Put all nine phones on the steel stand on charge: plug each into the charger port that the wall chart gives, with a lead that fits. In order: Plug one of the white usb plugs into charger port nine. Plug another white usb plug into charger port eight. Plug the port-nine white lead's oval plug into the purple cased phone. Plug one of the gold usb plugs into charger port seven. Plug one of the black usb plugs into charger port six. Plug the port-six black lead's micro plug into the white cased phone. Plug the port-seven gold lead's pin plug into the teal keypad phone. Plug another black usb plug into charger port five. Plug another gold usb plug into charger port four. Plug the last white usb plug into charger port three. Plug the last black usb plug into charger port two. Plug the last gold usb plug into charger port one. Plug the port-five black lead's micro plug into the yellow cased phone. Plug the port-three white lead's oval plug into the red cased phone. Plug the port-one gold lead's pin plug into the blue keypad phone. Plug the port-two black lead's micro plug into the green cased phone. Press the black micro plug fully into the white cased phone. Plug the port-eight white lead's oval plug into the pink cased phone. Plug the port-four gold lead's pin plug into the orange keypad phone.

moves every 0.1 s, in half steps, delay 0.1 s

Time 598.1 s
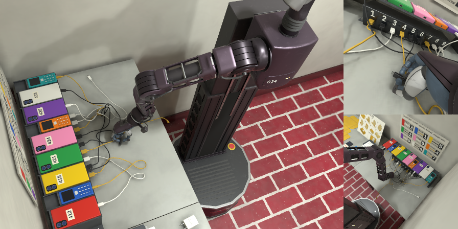C557 R490859436502596471400499492004t515527591i515551591m505536562r492534555l482533550e513755437

R498506499i499501501
R496504498
R496502498
R498502499
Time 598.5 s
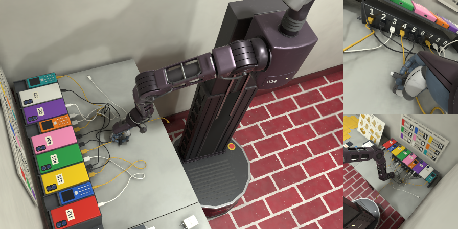C557 R489861436502596471400500492004t515527591i515552592m505536562r492534555l482533550e514756437

R498502499
R499502497
R499502497i500499500
hold
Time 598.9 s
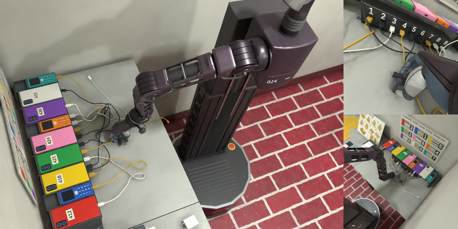C557 R488861436502596471400500492004t515527591i515552592m505536562r492534555l482533550e514757438

hold
Ri500501500
hold
hold
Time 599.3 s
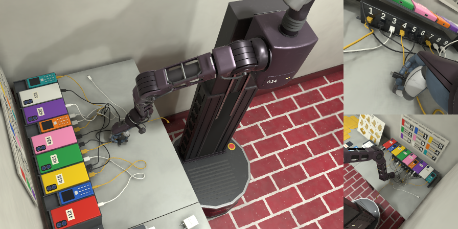C557 R488861436502596471400500492003t515527591i515551591m505536562r492534555l482533550e514757438

hold
hold
hold
hold
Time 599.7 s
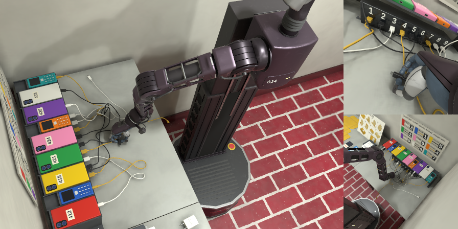C557 R488861436502596471400500492003t515527591i515551591m505536562r492534555l482533550e514757438

Ri499502501
hold
hold
hold
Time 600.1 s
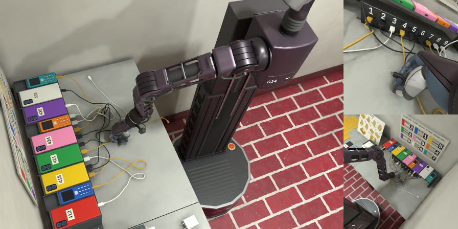C557 R488861436502596471400500492004t515527591i515551592m505536562r492534555l482533550e514757438

hold
hold
R502494496501496507500
R505490496499492515500
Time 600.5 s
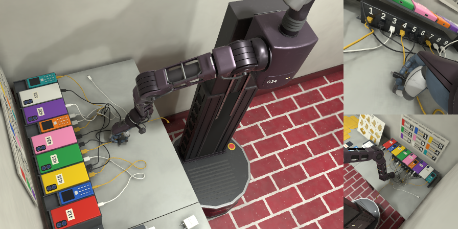C557 R488861436502596471400499492004t515527591i515551592m505536562r492534555l482533550e514757438

R506488497499492522500
R509488500497494526500i500499500
R511490501496496523500
R513492501498498517500
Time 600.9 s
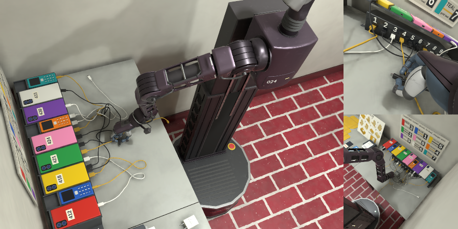C557 R489859436488594469402484487004t515527591i515552592m505536562r492534555l482533550e515758438

R510496499500498509500
hold
hold
hold
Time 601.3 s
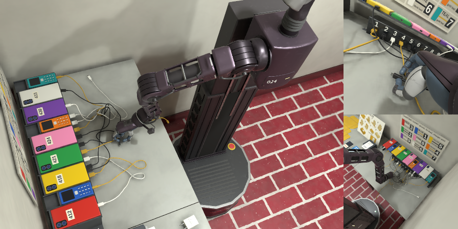C557 R490858436483594469403478486004t515527591i515552592m505536562r492534555l482533550e516760439

R506498501499504502500
R509496500497508501500
R509498500
R505502498
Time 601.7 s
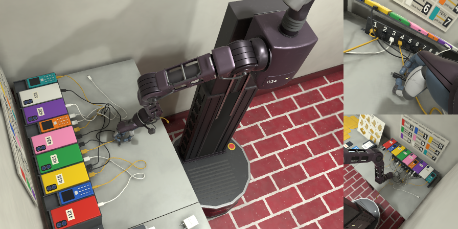C557 R490858436482593468403478489004t515527591i515552592m505536562r492534555l482533550e516760439

R503506499
R503506499
R501504498
R498502499
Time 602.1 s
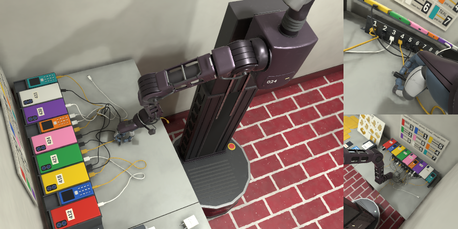C557 R491859436482593468403478490004t515527591i515552592m505536562r492534555l482533550e516761439

R496502498
R496502498
hold
hold
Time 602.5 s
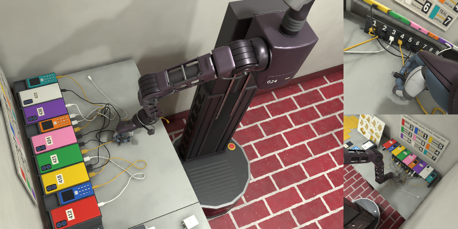C557 R490859436482593468403477490004t515527591i515551591m505536562r492534555l482533550e516761439

hold
hold
hold
hold
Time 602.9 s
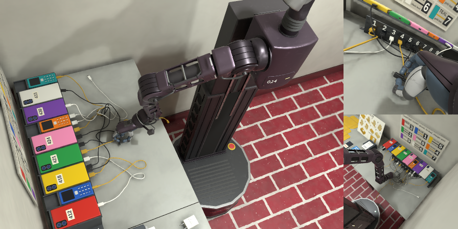C557 R489859436482593468403477490004t515527591i515551591m505536562r492534555l482533550e516761439

R500502500
R497502501
R496504500
R497502501
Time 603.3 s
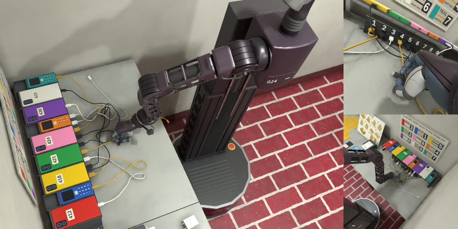C557 R489860436482593468403478490004t515527591i515552592m505536562r492534555l482533550e516761439

R498500499
R496500498
R496500498
R498502499
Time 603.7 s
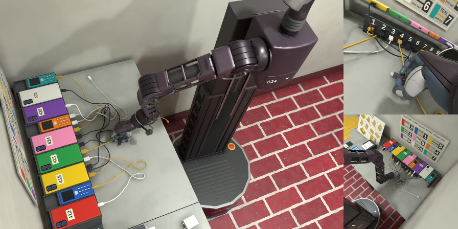C557 R488860436482593468403478489004t515527591i515552592m505536562r492534555l482533550e516762439

R498502499
hold
hold
hold
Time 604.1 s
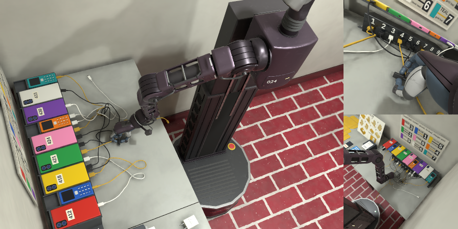C557 R487861436482593468403478489004t515527591i515552592m505536562r492534555l482533550e517762440

hold
hold
hold
hold
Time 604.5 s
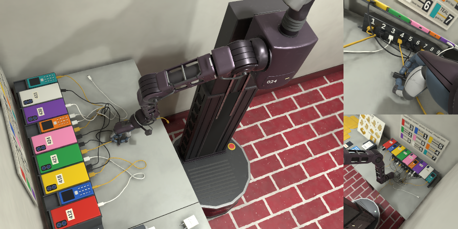C557 R487861436482593468403478490004t515527591i515552592m505536562r492534555l482533550e517762440

R501500498
hold
hold
hold
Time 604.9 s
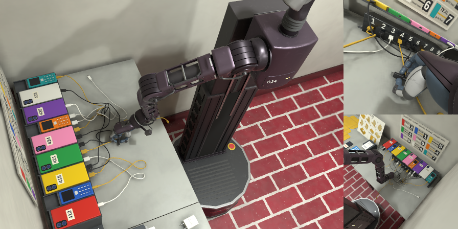C557 R487861436482593468403478489004t515527591i515552592m505536562r492534555l482533550e517762440

hold
hold
hold
Rt500500499
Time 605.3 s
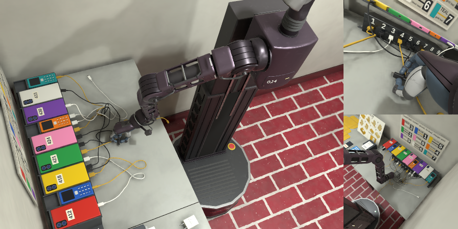C557 R487861436482593468403478489004t515527591i515552592m505536562r492534555l482533550e517762440

R503498499499502497500
R503498499498502487500
R502498501495504479500
R502500501495504477500t500500501
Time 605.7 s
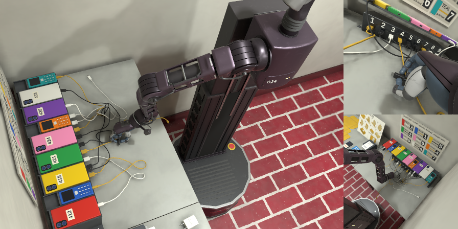C557 R487861436487594467402483491004t515527590i515552592m505536562r492534555l482533550e516761439

R502500501493504476500
R502500501493504471500
R502500501494504474500
R502500501497502480500
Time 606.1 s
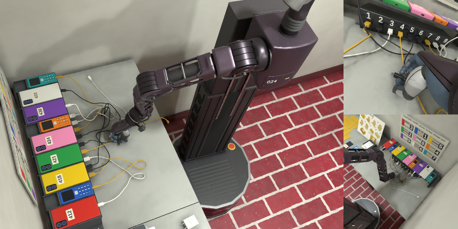C557 R488861436504593463400502494004t515527591i515552592m505536562r492534555l482533550e514758439

R504500500497500489500i500499499
R504500500498500495500
hold
hold
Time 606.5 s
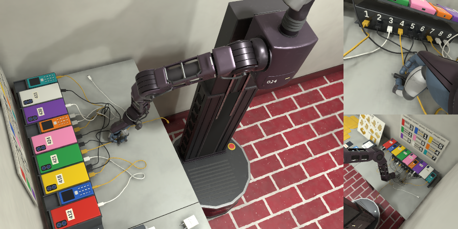C557 R488861436510591461401509495004t515527591i515552592m505536562r492534555l482533550e514757440

Rt500504500i500495500m501500500
Rt500505500
hold
Rt500503499i500499499
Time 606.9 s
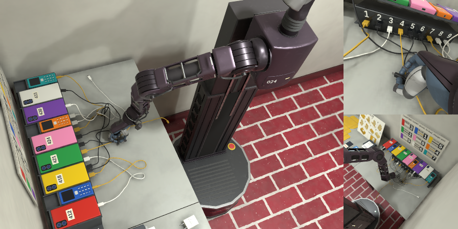C557 R488861436510591461401509495000t515531591i515550592m506536562r492534555l482533550e514757439

Rt500503499
hold
Rt500501499i501496499
Rt501507495i502489494m500500498r500500498l501500499
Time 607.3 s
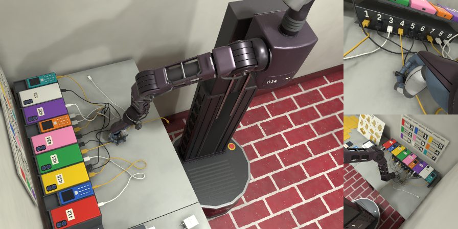C557 R488861436510592461401509495000t515533590i515551592m506536562r492534555l482533550e514757440

Rt502513491i503483490m500500497l501500498
Rt503516489i504483489r500500498
Rm500500497r500500498l501500498
Rm500500497r500500498l501500498
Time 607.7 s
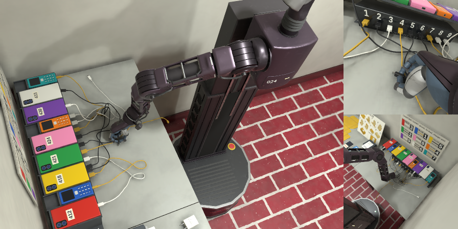C557 R488861436510592461401509495000t515533590i516548592m506536559r492534553l482533548e514757440

Rr500500498
R503498499499502497500m500500497r500500498l500500498
R503494499498504495500
R501490498499506490500i504483488m500500497r500500498l500500498
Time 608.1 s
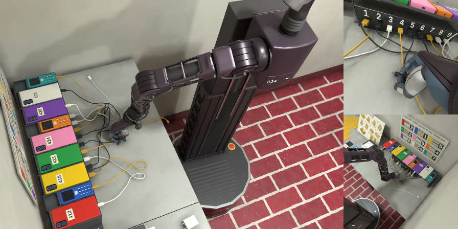C557 R488861436511591461401510496000t515533590i515548592m506536556r492534551l483533546e514757440

R501486498499508486500
R501482498497512480500m500501498r500500498l500501498
R499478497496516475500
R498476495496518470500
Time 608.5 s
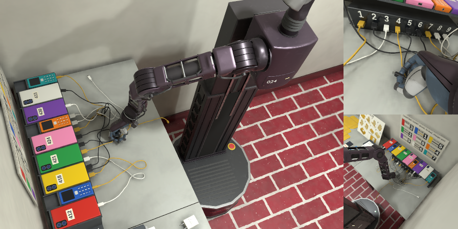C557 R488858436519589458402522503000t515533590i515548592m506537553r492534549l482533544e512753438

R498476495494518469500r500501499l500501499
R497476494494518469500
R496476491496516470500
R496478491497516473500
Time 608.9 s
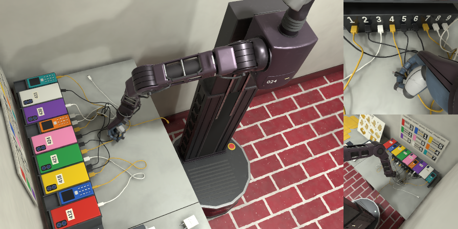C557 R487853435531581451410543513000t515533590i515548592m506537553r492535548l482535543e511747437

R495482493496514477500r499501499
R498486495498510483500
R500490496498508487500
hold
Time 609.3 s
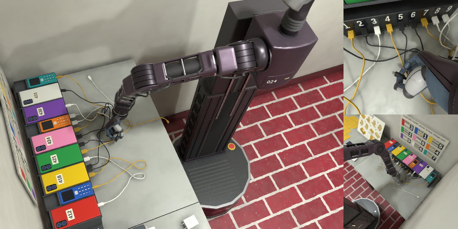C557 R487850433539575446419556520000t515533590i515548592m506537553r491536547l482535543e510744436

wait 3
R504498497
hold
hold
R504498497
hold
hold
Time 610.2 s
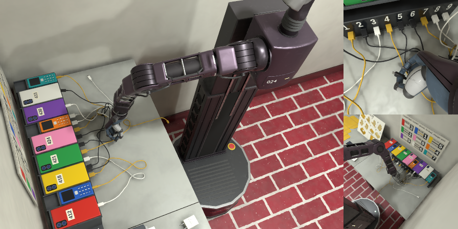C557 R487849433539574445421557521000t515533590i515548592m506537553r491536547l482535543e510744435

hold
R502494496496506495500
R498490495491512488500
R497488494486520483500
R496486491483524481500
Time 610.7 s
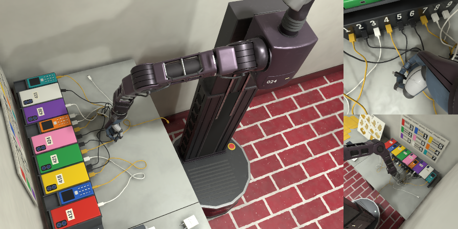C557 R486848432540571442424561522000t515533590i515548592m506537553r491536547l482535543e510744436

R494486490481526480500
R494486490482526479500
R494486490482524479500
R493484487481524480500
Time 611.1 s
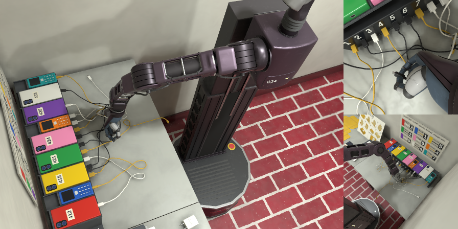C557 R485845430537557427438574526000t515533590i515548592m506537553r491536547l482535543e510745438

R493486487481526480500
R493486487482526479500
R493486487482526479500
R493488487483526481500
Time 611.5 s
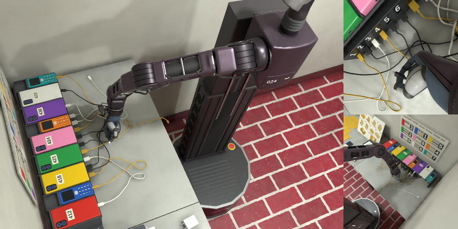C557 R482842427530541414454585525000t515533590i515548592m506537553r491536547l482535543e510747440

R493490487483526481500
R492488486481526480500
R493488485481526480500
R493488485481524480500
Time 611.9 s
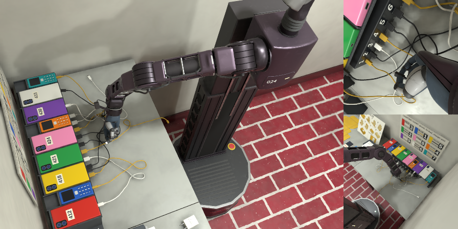C557 R480839424518526405472594520000t515533590i515548592m506537553r491536547l482535543e511749442

R491490484481524480500
R491490484481526480500
R493492485483524481500
R493490487486520483500
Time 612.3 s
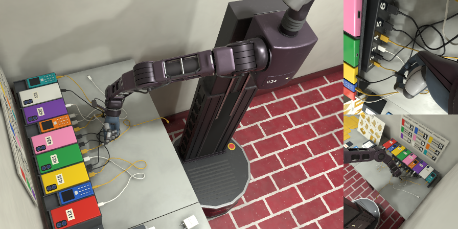C557 R477837421503511401488599511000t515533590i515548592m506537553r491536547l482535543e511752444

R496494491491514488500
R499496493493510492500
R501498494
hold
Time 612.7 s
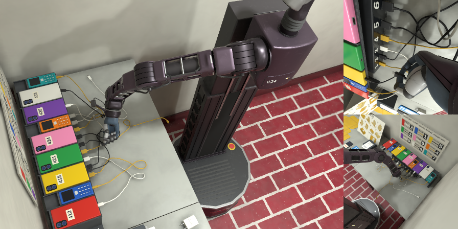C557 R475836419493504400499600504000t515533590i515548592m506537553r491536547l482535543e512753445

R503498499500502500500
R503498499
hold
R504498497
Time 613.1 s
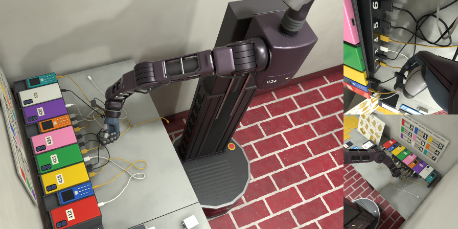C557 R475836419492503400499600503000t515533590i515548592m506537553r491536547l482535543e512753445

R507498495 B499499500
R510498494 B497498500
R511498492 B496497500
R514500492 B495496500
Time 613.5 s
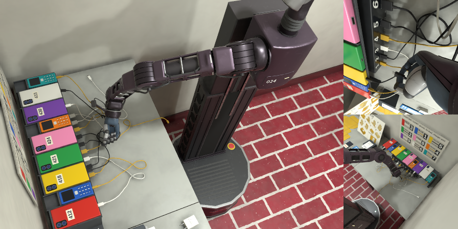C557 R475836419492503400499600503000t515533590i515548592m506537553r491536547l482535543e511753445

R517498489 B494495500
R521498486 B493494500
R522498485 B492493500
R524500486 B491492499
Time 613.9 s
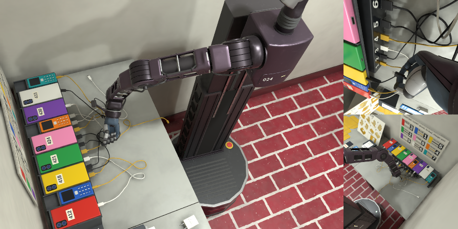C557 R475836419492503400499600503000t515533590i515548592m506537553r491536547l482535543e508751445

R527498485 B490491499
R527498483 B489491500
R528498481 B488491500
R531498481 B488490500
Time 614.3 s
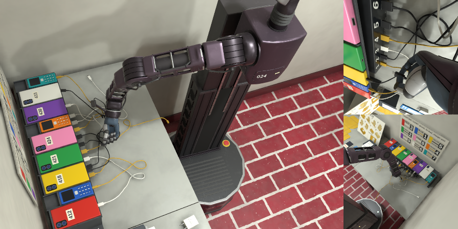C557 R475836419492503400499600503000t515533590i515548592m506537553r491536547l482535543e502749446

R531498481 B488490500
R532500479500498500500 B488489499
R532500479 B488489499
R532498479 B487490500
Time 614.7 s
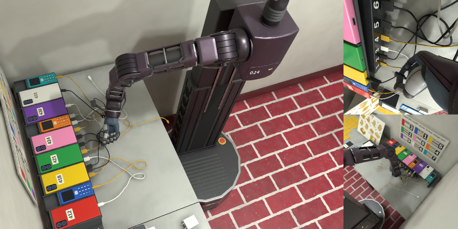C557 R475836419492503400499600503000t515533590i515548592m506537553r491536547l482535543e496747447

R532498479 B487490500
R533498481 B488490500
R531498480 B488490500
R529500480 B489491500
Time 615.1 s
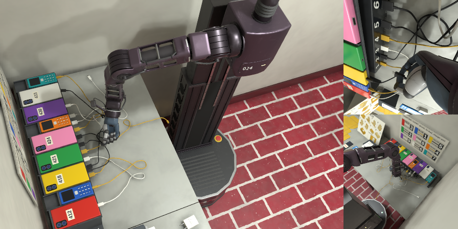C557 R475835419492503400499600503000t515533590i515548592m506537553r491536547l482535543e490746449

R526500482 B490491499
R526498485 B490492499
R524498486 B491493500
R521498486 B492494500
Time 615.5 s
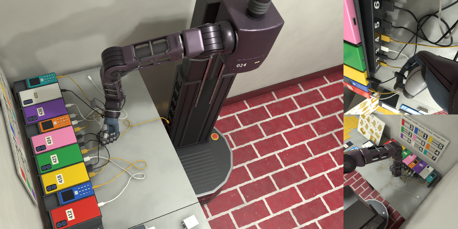C557 R475836419492503400499600503000t515533590i515548592m506537553r491536547l482535543e485745450

R518498487 B494494500
R515500490 B495495500
R514500491 B496496500
B497498500
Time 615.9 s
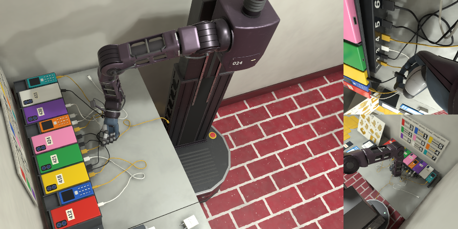C557 R474836418492503400499600503000t515533590i515548592m506537553r491536547l482535543e481745452

R508498498 B498499500
hold
hold
hold
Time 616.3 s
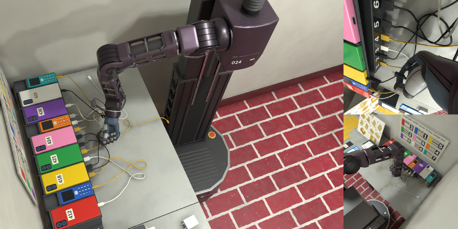C557 R475835419492503400499600503000t515533590i515548592m506537553r491536547l482535543e480745452

R492500493
R480502487499500502500
R469502481
R464502478498502504500
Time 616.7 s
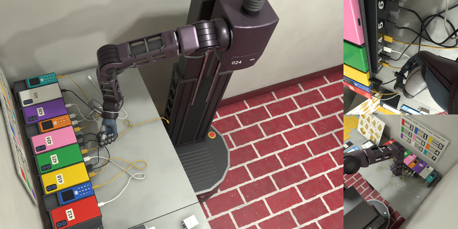C557 R472836417493503400499600503000t515533590i515548592m506537553r491536547l482535543e481745452

R461502476500502504500
R461502476
R465500481
R472498485
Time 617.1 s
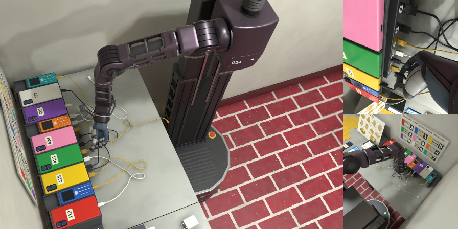C557 R463836412492502400497600502000t515533590i515548592m506537553r491536547l482535543e481746452

R481498490
R488500493499500502500
hold
R501498498
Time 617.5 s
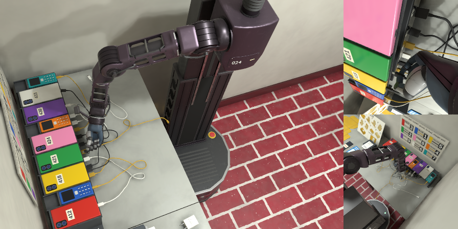C557 R459837411492502400496600502000t515533590i515548592m506537553r491536547l482535543e481747452

hold
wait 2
R498498499502500501500
R495498497
R493498496
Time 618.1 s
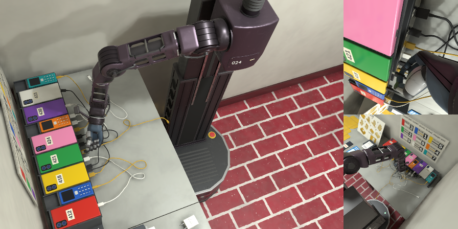C557 R459836411492502400496600502000t515533590i515548592m506537553r491536547l482535543e481747452

R496500495
R497500496
R497498496
R497498496501500498500
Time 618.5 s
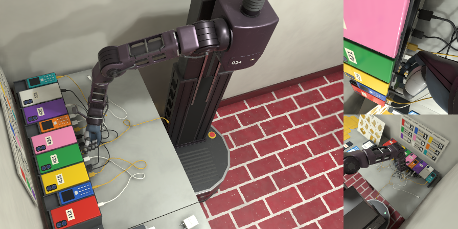C557 R457836410492502400496600503000t515533590i515548592m506537553r491536547l482535543e481747452

R496498495
hold
hold
hold
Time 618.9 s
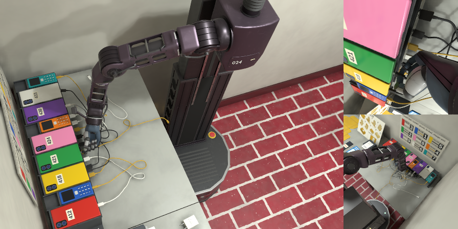C557 R457836410492503400497600503000t515533590i515548592m506537553r491536547l482535543e481747452

R497498496t503519487i504481486r500501500
R496498495t504521484i505479483
R494498494503500499500t504522484
R492496493i505478483
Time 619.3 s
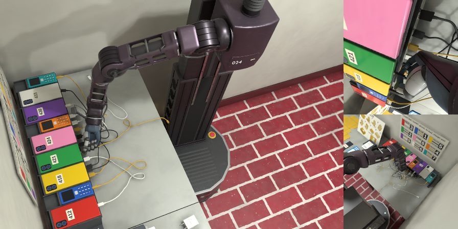C557 R457836410492503400497600503000t514533590i516548592m506537553r491536547l482535543e481747452

R492496493500500500500
R492496493
hold
hold
